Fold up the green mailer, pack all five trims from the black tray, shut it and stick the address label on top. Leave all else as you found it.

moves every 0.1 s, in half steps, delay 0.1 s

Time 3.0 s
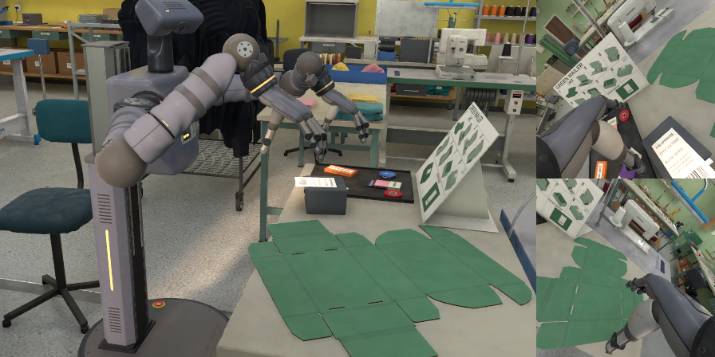C519 R510577515500600500598500482096t515488623i521606624m504606625r487607622l472604602e429577489 L550596614500600500402500517096t515512623i521394624m504394625r487393622l472396602e517574696

hold
R500496500 L500496500
R500484500e500486500 L500484500e500486500
R500470500e500470500 L500470500e500470500
R499458501e500460500 L499458501e500460500
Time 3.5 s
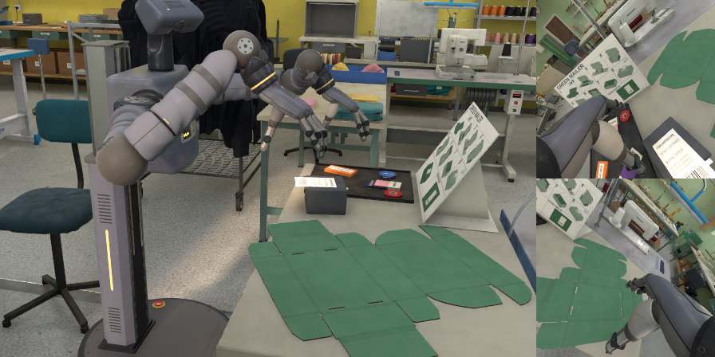C519 R510575515500600500598500482096t515488623i521606624m504606625r487607622l472604602e430576489 L550594614500600500402500517096t515512623i521394624m504394625r487393622l472396602e517572695

R499450501e506458500 L499450501e500454500
R500450500e504456501 L500450500e500454500
R500456500e503456500 L500456500e500456500
R500458500e500458500 L500460500e500458500
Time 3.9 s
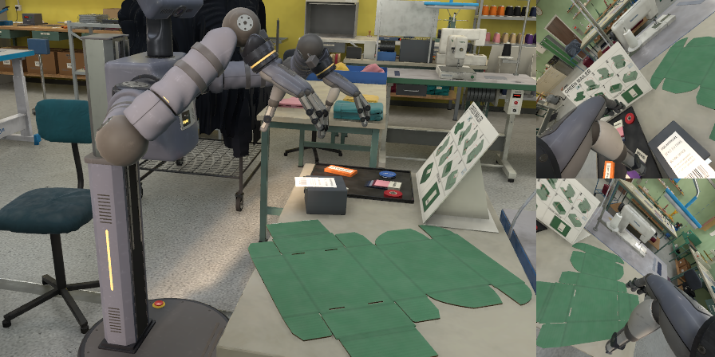C519 R510563515500600500598500482096t515488623i521606624m504606625r487607622l472604602e431564489 L550582614500600500402500517096t515512623i521394624m504394625r487393622l472396602e517560695

R500458500e500458500 L500458500e500458500
R500460500e497458500 L500460500e500460500
R499460501e500460500 L499460501e500462500
R499462501e500462500 L499462501e500462500
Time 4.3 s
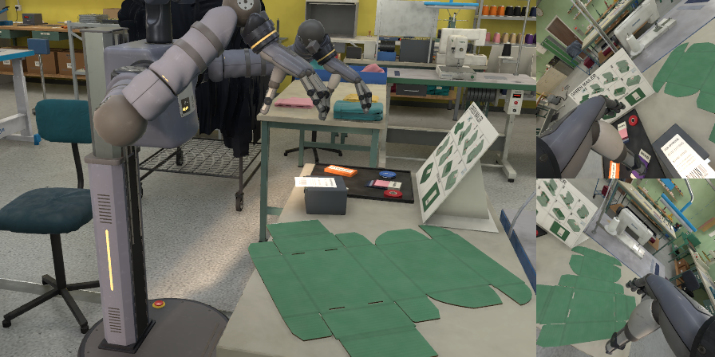C519 R510555515500600500598500482096t515488623i521606624m504606625r487607622l472604602e430557489 L550574614500600500402500517096t515512623i521394624m504394625r487393622l472396602e517553695

R500462500e500462500 L500462500e500460500
R500464500e497460500 L500466500e500462500
R500474500e493464499 L500474500e500468503
R500488500e493480499 L500486500
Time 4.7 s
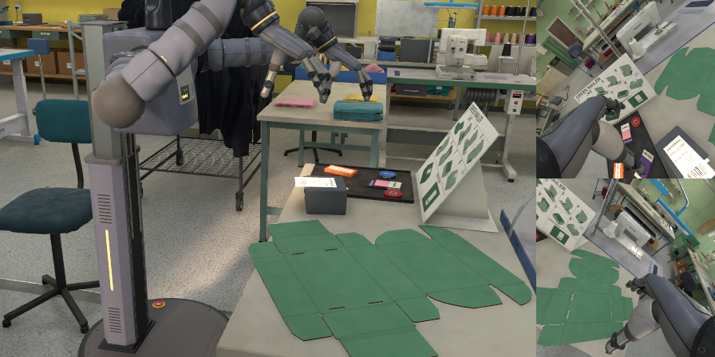C519 R510547515500600500598500482096t515488623i521606624m504606625r487607622l472604602e430549489 L550566614500600500402500517096t515512623i521394624m504394625r487393622l472396602e517545695

L500496500
hold
hold
hold
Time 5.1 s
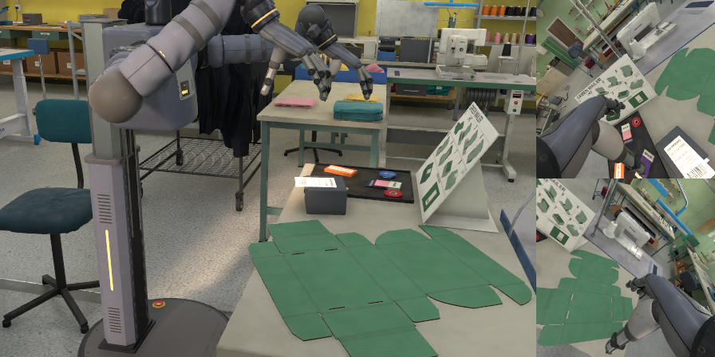C519 R510546515500600500598500482096t515488623i521606624m504606625r487607622l472604602e429546489 L550565614500600500402500517096t515512623i521394624m504394625r487393622l472396602e517542696

hold
R499498501 B500500503
B500500508
B500500515
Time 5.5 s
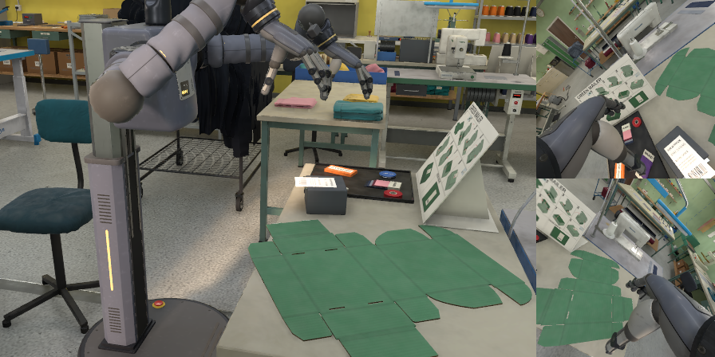C519 R511546515500600500599500483096t515488623i521606624m504606625r487607622l472604602e430546489 L550565615500600500401500517096t515512623i521394624m504394625r487393622l472396602e517542696

B500500522
L500500503 B500500529
R501498504 B500500536
L500500503 B500500542
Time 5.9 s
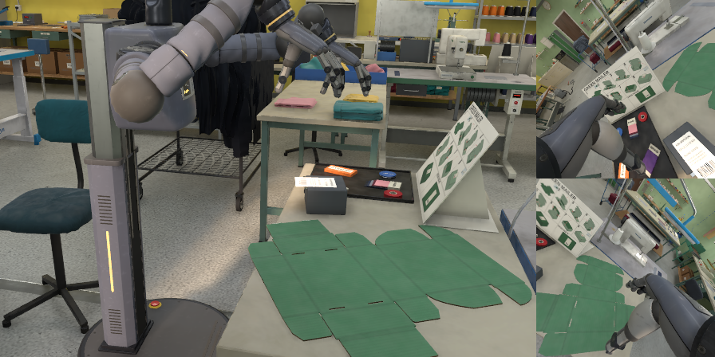C519 R519546523500600500600500490096t515488623i521606624m504606625r487607622l472604602e438546491 L550565625500600500400500510096t515512623i521394624m504394625r487393622l472396602e513542703

B500500547
L500500503 B500500552
B500500557
B500500562
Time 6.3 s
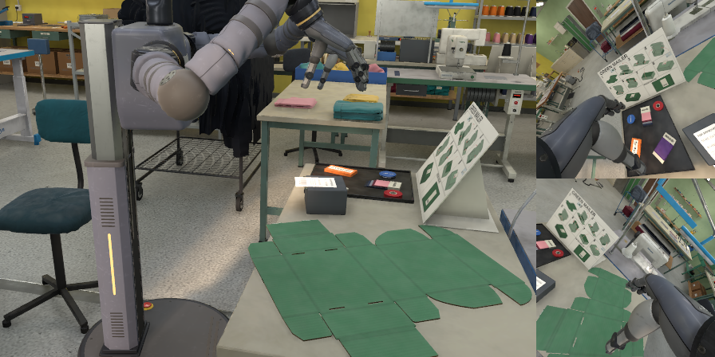C519 R536546544500600500600500508096t515488623i521606624m504606625r487607622l472604602e464546499 L549565650500600500400500492096t515512623i521394624m504394625r487393622l472396602e497542721

R501500501 B500500567
B500500571
B500500574
R499498501 L497498503 B500500576
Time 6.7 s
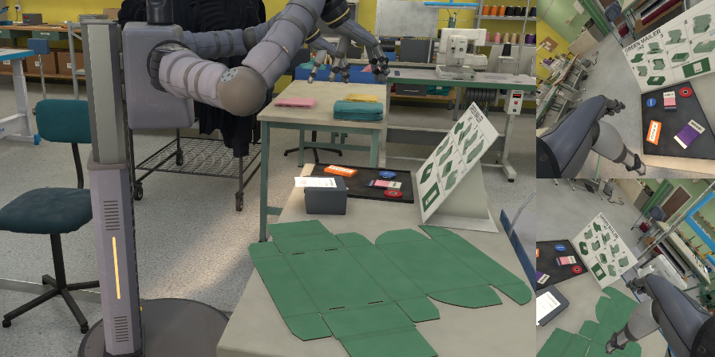C519 R550546569500600500597500526096t515488623i521606624m504606625r487607622l472604602e484546509 L542565676500600500404500474096t515512623i521394624m504394625r487393622l472396602e481542734

B500500579
B500500581
B500500582
L500500500 B500500583
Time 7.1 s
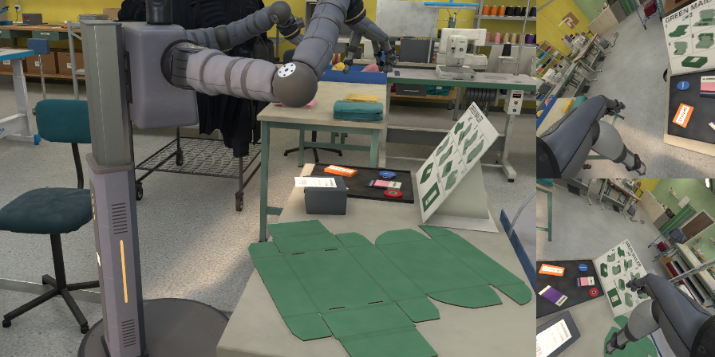C519 R560546606500600500587500549096t515488623i521606624m504606625r487607622l472604602e511546531 L527565707500600500413500451096t515512623i521394624m504394625r487393622l472396602e454542748

B500500583
B500500583
B500500582
B500500580
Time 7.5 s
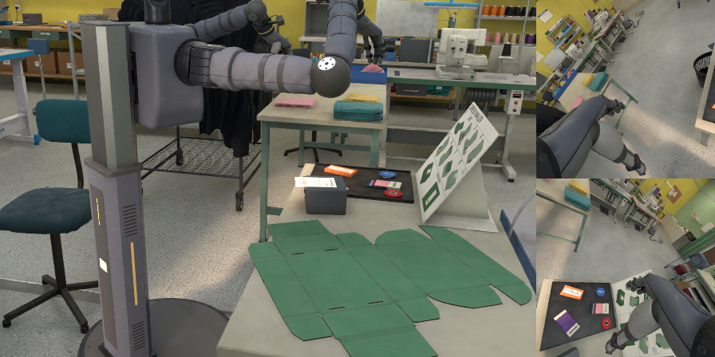C519 R561546645500600500572500569096t515488623i521606624m504606625r487607622l472604602e532546560 L503565735500600500428500430096t515512623i521394624m504394625r487393622l472396602e422542756

B500500578
B500500575
B500500572
B500500569
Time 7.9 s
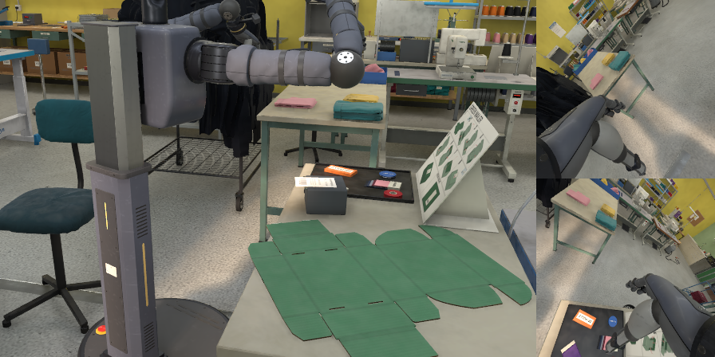C519 R551546684500600500551500586096t515488623i521606624m504606625r487607622l472604602e547546599 L472565756500600500449500414096t515512623i521394624m504394625r487393622l472396602e384542754

B500500565
B500500559
B500500554
B500500549
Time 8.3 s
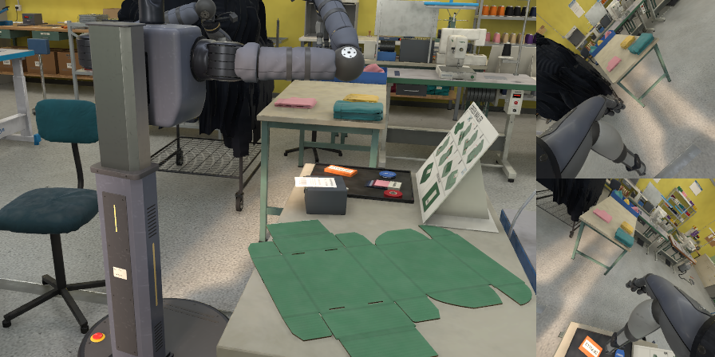C519 R540546707500600500536500593096t515488623i521606624m504606625r487607622l472604602e550546620 L450565765500600500464500407096t515512623i521394624m504394625r487393622l472396602e366542749

B500500544
R500500497 L501500499 B500500538
B500500531
B500500525
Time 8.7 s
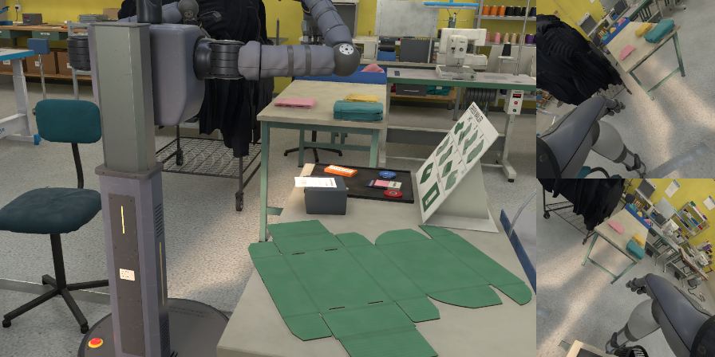C519 R529546723500600500524500597096t515488623i521606624m504606625r487607622l472604602e550546639 L432565769500600500476500403096t515512623i521394624m504394625r487393622l472396602e350542742

B500500518
R501500499 L503498500 B500500511
R503500497 B500500505
B495500501
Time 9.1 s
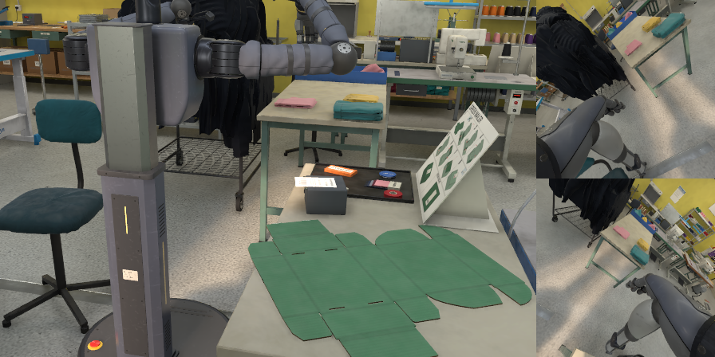C519 R524546729500600500519500598096t515488623i521606624m504606625r487607622l472604602e549546647 L426565770500600500481500402096t515512623i521394624m504394625r487393622l472396602e344542739

L501500499 B487500500
B477500499
B467500499
B458500500
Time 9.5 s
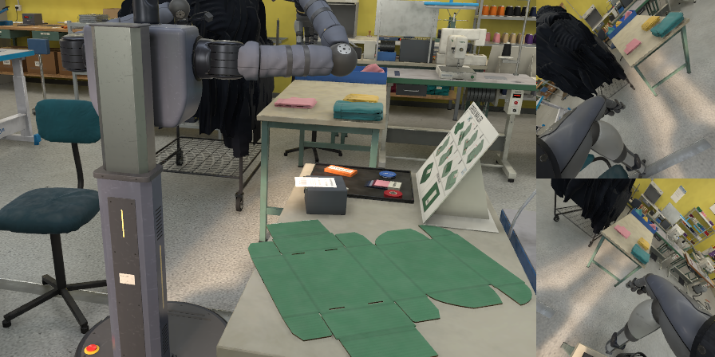C519 R523547722500600499519501598096t515488623i521606624m504606625r487607622l472604602e548546642 L425566763500600500481500402096t515512623i521394624m504394625r487393622l472396602e343542733

B451500500
B445500500
B440500500
B436500500
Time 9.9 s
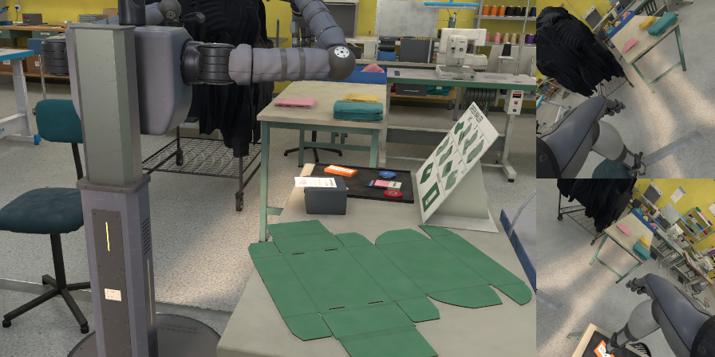C519 R519546699500600500519500598096t515488623i521606624m504606625r487607622l472604602e544546621 L420565741500600500481500402096t515512623i521394624m504394625r487393622l472396602e339542713

B434500500
B433500500
B434500500
B437500500
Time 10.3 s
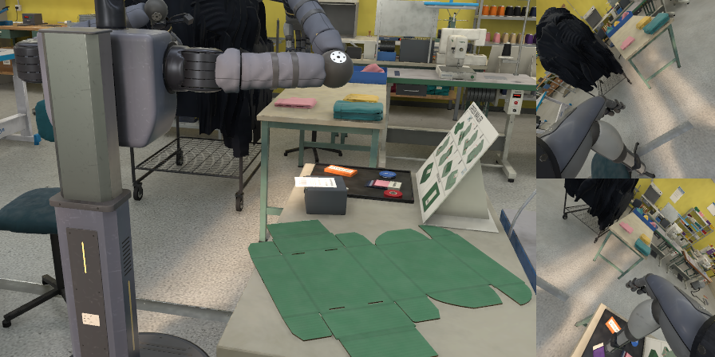C519 R513546670500600500519500598096t515488623i521606624m504606625r487607622l472604602e538546593 L414565711500600500481500402096t515512623i521394624m504394625r487393622l472396602e333542684

B441500500
B446500500
B453500500
B462500500
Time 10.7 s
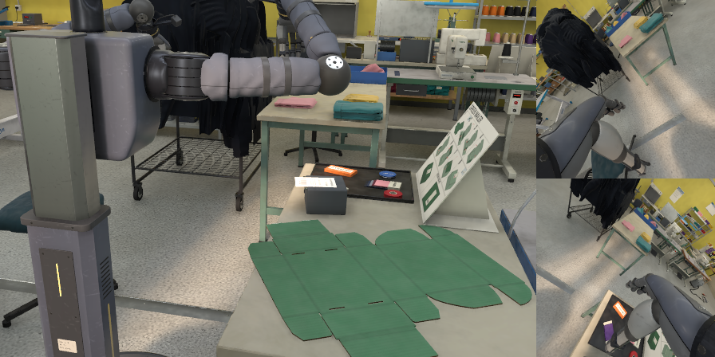C519 R508546645500600500519500598096t515488623i521606624m504606625r487607622l472604602e533546567 L409565686500600500481500402096t515512623i521394624m504394625r487393622l472396602e328542658

B471500500
B480500500
B490500500
B497500498
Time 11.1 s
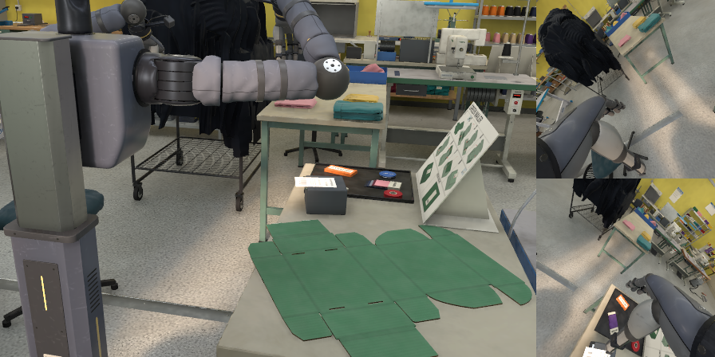C519 R506546634500600500519500598096t515488623i521606624m504606625r487607622l472604602e531546554 L407565675500600501481501402096t515512623i521394624m504394625r487393622l472396602e326542645

B500500492
B501500484
B501500477
B500500470
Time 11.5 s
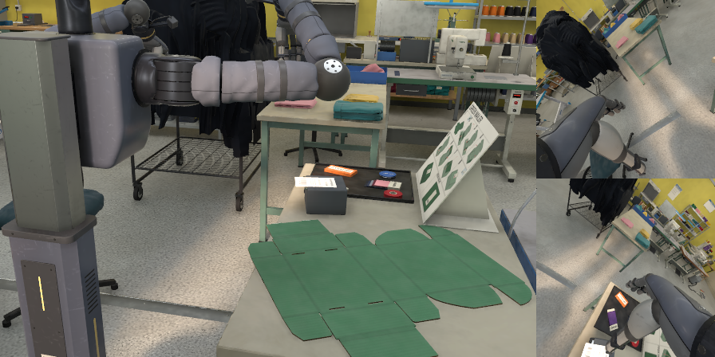C519 R509546631500600500522500597096t515488623i521606624m504606625r487607622l472604602e531546550 L411565675500600500478500402096t515512623i521394624m504394625r487393622l472396602e328542646

L503498497 B500500462
R501498499 B500500455
R501500499 B500500450
L501500499 B500500444
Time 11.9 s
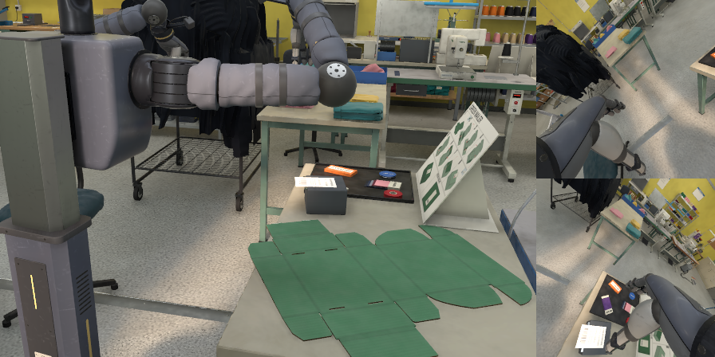C519 R520546615500600500534500594096t515488623i521606624m504606625r487607622l472604602e532546534 L429565671500600500466500406096t515512623i521394624m504394625r487393622l472396602e341542652

R500500497 B500500438
B500500434
B500500430
B500500426
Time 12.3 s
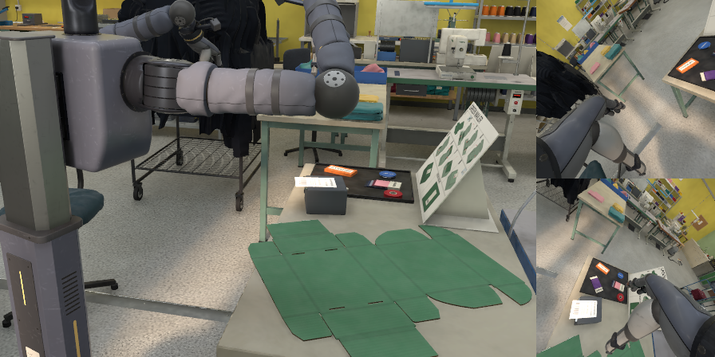C519 R535546584500600500554500584096t515488623i521606624m504606625r487607622l472604602e527546500 L458565659500600500446500416096t515512623i521394624m504394625r487393622l472396602e371542660

L500500500 B500500423
R500500497 B500500421
B500500419
B500500417
